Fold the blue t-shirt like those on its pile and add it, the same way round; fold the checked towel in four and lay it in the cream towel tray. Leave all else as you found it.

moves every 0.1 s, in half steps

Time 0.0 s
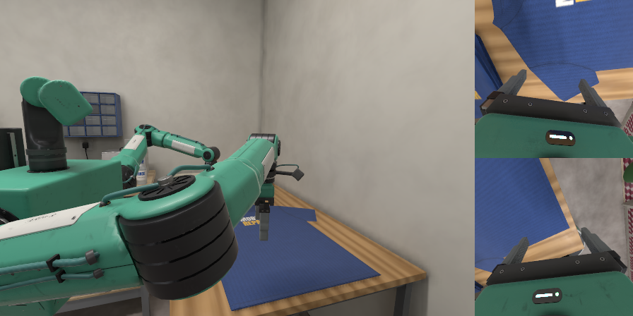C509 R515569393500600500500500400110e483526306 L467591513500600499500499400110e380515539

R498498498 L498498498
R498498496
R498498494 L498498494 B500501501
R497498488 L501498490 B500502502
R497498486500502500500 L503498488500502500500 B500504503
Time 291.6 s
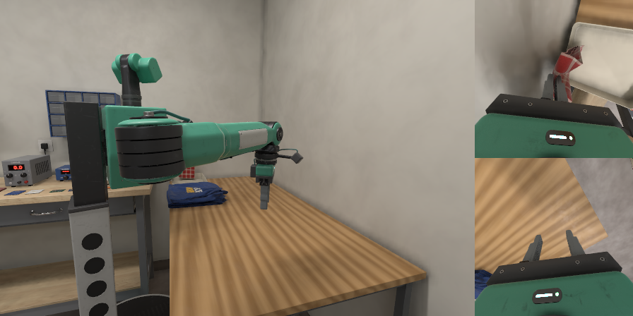C509 R520561415500600500478500402050e463509341 L397553699488590542525543413004e321503632

hold
hold
hold
L500496496
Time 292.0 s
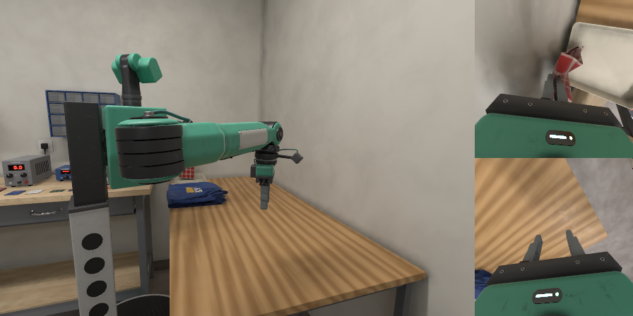C509 R520561415500600500478500402050e463509341 L397553699488590542525543413004e321503632

hold
hold
L500498498
hold
hold
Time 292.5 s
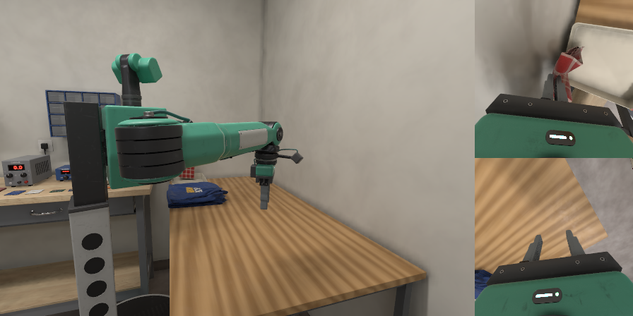C509 R520561415500600500478500402050e463509341 L397553699488590542525543413004e321503632

hold
hold
hold
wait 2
L501498492
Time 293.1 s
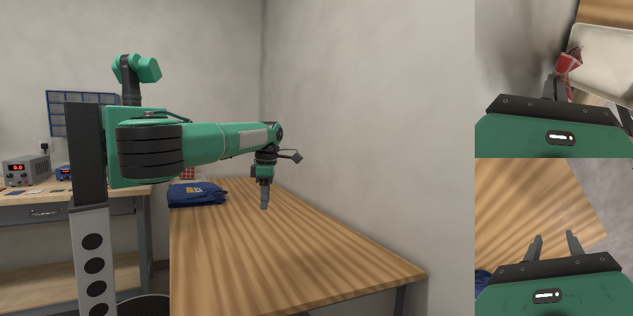C509 R520561415500600500478500402050e463509341 L397553699488590542525543413004e321503632

L503498484
L506500474
L508504471
L506514476
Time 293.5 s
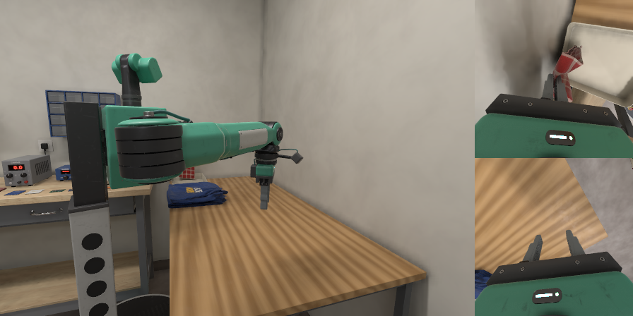C509 R520561415500600500478500402050e463509341 L399554694488590542525543414004e321503632

L501524488
L498530498
L495530508
L493522517
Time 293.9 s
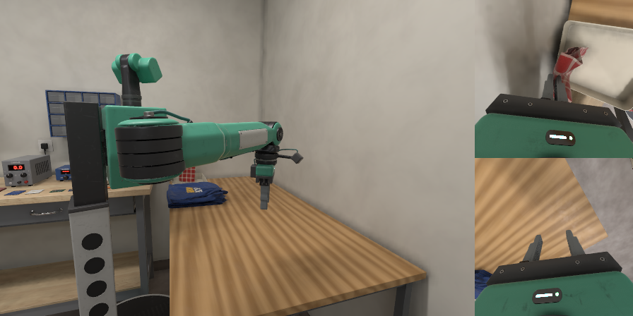C509 R520561415500600500478500402050e463509341 L399560694487590542525543413004e321504632

L492512525
L490506527
L490502525
L493498517
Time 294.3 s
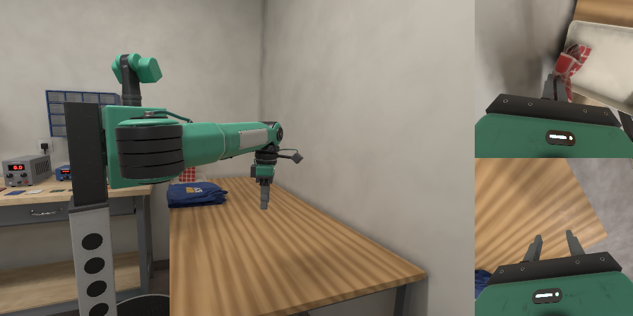C509 R520561415500600500478500402050e463509341 L397562700487590541525543413004e322504632

L495498512
hold
hold
hold
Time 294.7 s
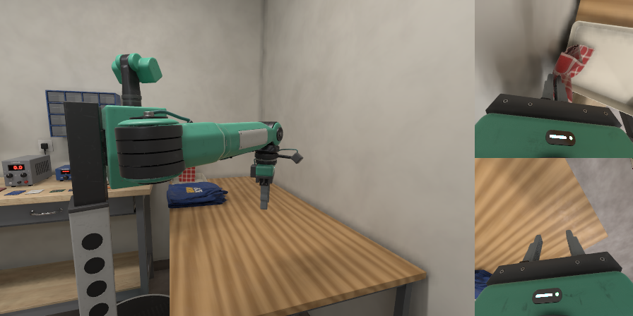C509 R520561415500600500478500402050e463509341 L397563701488590541525543413004e322504633

hold
hold
hold
hold
